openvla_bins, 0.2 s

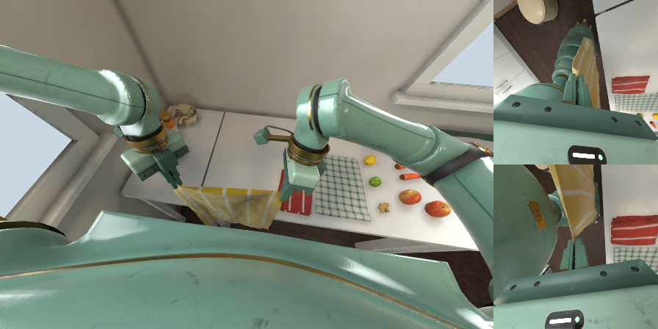R 89 70 388, -14 73 67, 12 -66 74, 2. L -178 44 410, 7 71 71, 66 -56 50, 3. Base. Head 8 60. Camera 745, 0 -50 -87

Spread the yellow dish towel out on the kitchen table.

129 126 139 131 130 127 0 129 126 139 130 125 127 0 128 128 128 128 128
